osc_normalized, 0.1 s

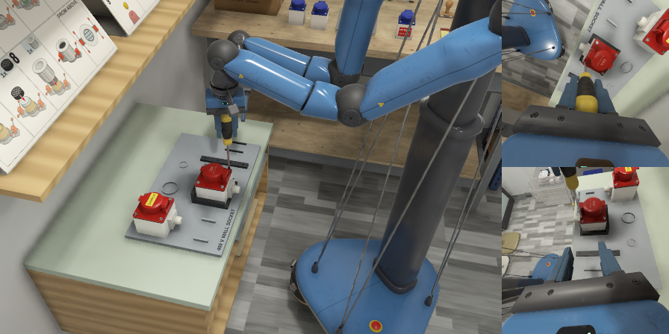R 412 -315 163, 43 64 -64, 83 -55 0, 47. L 487 -192 228, 0 -1 -100, 92 -39 0, 30. Base. Camera 868 694 1025, -33 -64 -69, -89 46 -1

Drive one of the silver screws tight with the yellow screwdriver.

[0.000, 0.000, 0.000, 0.000, 0.000, 0.000, -0.01, 0.000, -0.008, 0.000, -0.003, 0.000, -0.335, 1.00, 0.000, 0.000, 0.000]
